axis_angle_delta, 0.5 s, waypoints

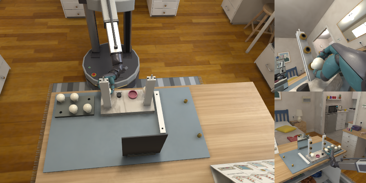R 813 44 92, 99 8 -8, 11 -78 61, 37, tips 14 18 122, 24 70 123, 6 70 123, -8 29 64, -17 31 56. Base. Camera 1414 148 973, -56 6 -83, 4 100 5

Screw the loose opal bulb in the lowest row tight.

position: 0.0 0.0 -0.3; rotation: 1.00 0.06 -0.01 52.5; gripper: 2.2; thumb: 0.4 2.4 -0.7; index: -0.1 -1.2 -0.2; middle: 0.0 -1.1 -0.4; ring: 0.0 0.0 -0.1; little: 0.1 0.0 0.0
base: 0.0 0.0 0.0
